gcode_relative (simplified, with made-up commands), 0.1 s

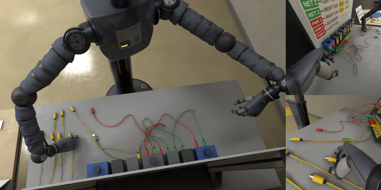R 284 -504 1, -41 10 -90, 23 97 0, 3, tips 17 33 106, 19 58 108, 6 44 70, -10 40 62, -21 40 56. L 615 303 295, -39 -25 -88, -53 85 0, 16, tips 15 -25 125, 15 -69 125, 6 -43 74, -10 -40 66, -21 -39 60. Base. Camera 671 -230 1108, -36 20 -91, 47 88 1

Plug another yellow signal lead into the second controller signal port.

T1 G91 G1 X0.1 Y0.0 Z7.7 A0.0 B0.0 C0.0 S0.0
T1 M100 (middle) 0.0 0.1 -1.8
T1 M100 (ring) 0.0 0.0 -1.7
T1 M100 (little) -0.6 -0.1 -1.3
T2 G91 G1 X0.0 Y0.0 Z0.0 A0.0 B0.0 C0.0 S15.9
